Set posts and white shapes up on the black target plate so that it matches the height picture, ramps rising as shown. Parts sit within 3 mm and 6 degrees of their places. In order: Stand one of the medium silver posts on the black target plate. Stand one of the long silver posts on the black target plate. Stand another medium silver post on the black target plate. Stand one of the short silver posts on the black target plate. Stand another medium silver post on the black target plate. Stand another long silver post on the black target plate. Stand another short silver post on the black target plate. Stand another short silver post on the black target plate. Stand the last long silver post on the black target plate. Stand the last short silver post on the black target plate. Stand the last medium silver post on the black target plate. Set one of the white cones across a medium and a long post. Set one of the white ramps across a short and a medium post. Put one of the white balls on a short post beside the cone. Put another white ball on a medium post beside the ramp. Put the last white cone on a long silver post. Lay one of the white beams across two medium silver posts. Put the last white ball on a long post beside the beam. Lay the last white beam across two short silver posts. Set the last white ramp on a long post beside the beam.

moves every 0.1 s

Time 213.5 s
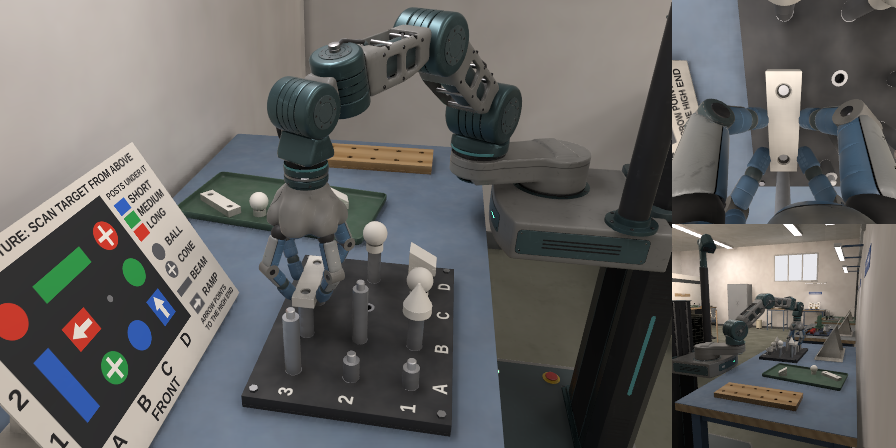C528 R486621427500600500556500417047t500467657i533500657m500532657r466500657e533546481

Rt500496500i504500500m500504500r496500500
R500501500
Rt500497500m500503500r497500500
Rt500499500r499500500
Rt500499500i502500500m500503500r499500500
R500495500t500499500i502500500r499500500
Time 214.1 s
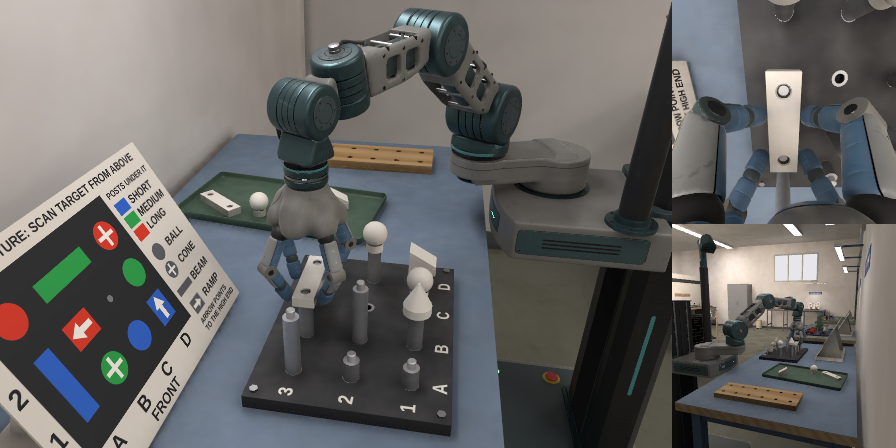C528 R486621427501600500556500417056t500462657i537500657m500538657r462500657e533546481

R500487500i502500500
R499476504
R497464509t500499501i501500501r499500501
R493459520499501500500
R489462534499503500500
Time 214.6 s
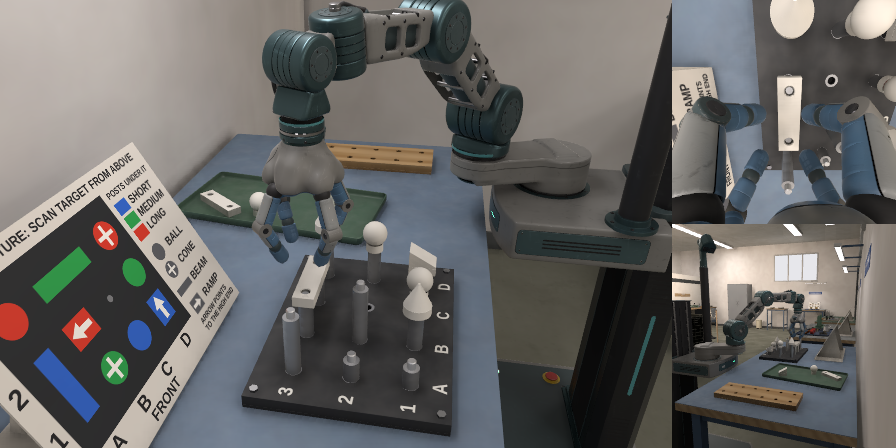C528 R484605433500600499555499417059t500461658i539500658m500539657r461500658e534542484

R485472548499508500500t500501500i498500500m500498500r502500500
R483483555498515500500t500506498i492500497m500492498r509500497
R483493557497521501500t500502499i497500499m500499500r503500499
R483500555496525502500t500506498i491500497m500492498r509500497
R484505553496527502500t500501501i500500501m500500501r500500501
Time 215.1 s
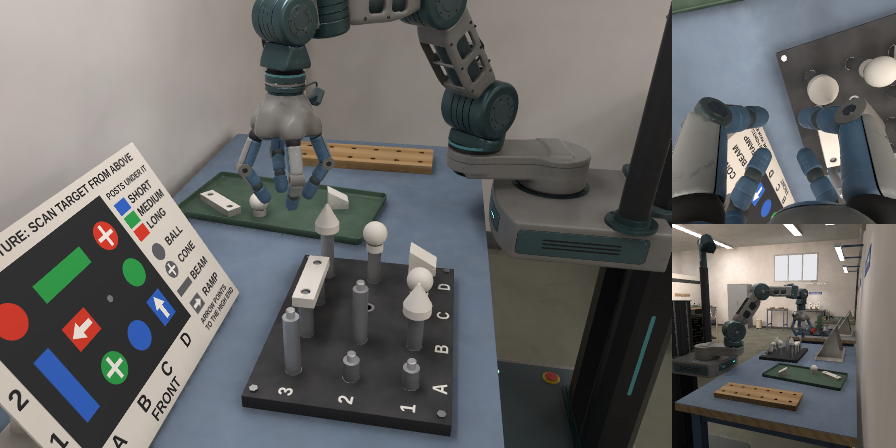C528 R476600461496600494524495403049t500465656i533500656m500534656r467500656e536532505

R485508552496527502500t500502500i496500500m500495499r504500500
R485511552497527503500t500499501i503500502m500502501r497500502
R485512552497528503500t500503499i496500499m500495499r504500499
R484513551497528504500t500500501i503500501m500502501r497500501
R484513551498527504500i502500501m500502501
